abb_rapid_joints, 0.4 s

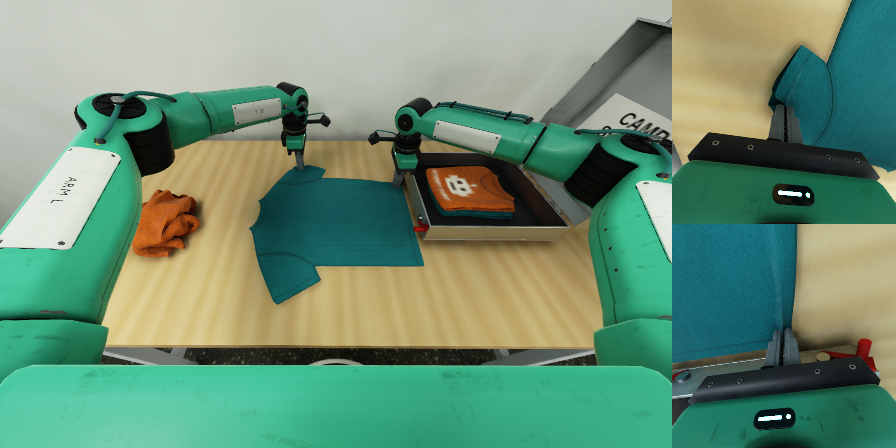R joints 91 33 -96 80 91 -85 -43, 689 -192 16, 1 -1 -100, 100 0 1, 4. L joints 98 13 -111 53 -73 79 -53, 773 121 24, 1 0 -100, -100 -1 -1, 2. Torso joints 495. Base. Head 0 50. Camera 134 0 481, 64 0 -77, 0 -100 0
T_ROB_R: MoveAbsJ [91.4,32.5,-96.2,80.1,91.3,-84.5,-42.7], vmax, fine, tool0;
T_ROB_R: g_MoveTo 4.0;
T_ROB_L: MoveAbsJ [97.5,13.3,-111.0,53.1,-73.0,78.7,-52.7], vmax, fine, tool0;
T_ROB_L: g_MoveTo 1.9;
Set_torso [494.5];
Set_base [0.0,0.0,0.0];
Set_head [0.1,50.1];

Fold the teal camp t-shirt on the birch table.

T_ROB_R: MoveAbsJ [92.6,34.8,-95.9,85.4,88.7,-83.0,-39.4], vmax, fine, tool0;
T_ROB_R: g_MoveTo 1.0;
T_ROB_L: MoveAbsJ [103.0,18.4,-110.8,65.6,-75.0,77.2,-45.5], vmax, fine, tool0;
T_ROB_L: g_MoveTo 0.2;
